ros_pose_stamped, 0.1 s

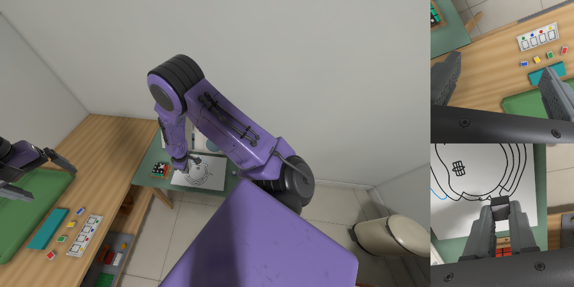R 446 -228 852, 0 -1 -100, -53 85 0, 20. L 551 112 1153, 0 0 -100, 0 100 0, 94. Base. Head -50 52. Camera 98 -57 1530, 39 -47 -79, -77 -64 0
right_pose: {position: {x: 0.4457, y: -0.2277, z: 0.8515}, orientation: {x: 0.274, y: -0.962, z: 0.003, w: 0.001}}
right_gripper: {position: 0.0202}
left_pose: {position: {x: 0.5509, y: 0.1118, z: 1.1526}, orientation: {x: 0.000, y: 1.000, z: 0.000, w: 0.000}}
left_gripper: {position: 0.0940}
base: {forward: 0.0000, left: 0.0000, turn_left: 0.000}
head: {pan: -0.876, tilt: 0.913}

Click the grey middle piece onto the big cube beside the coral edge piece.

right_pose: {position: {x: 0.5173, y: -0.1903, z: 0.8633}, orientation: {x: 0.275, y: -0.961, z: 0.002, w: -0.001}}
right_gripper: {position: 0.0002}
left_pose: {position: {x: 0.5509, y: 0.1115, z: 1.1526}, orientation: {x: 0.000, y: 1.000, z: 0.000, w: 0.000}}
base: {forward: 0.0000, left: 0.0000, turn_left: 0.001}
head: {pan: -0.874, tilt: 0.914}
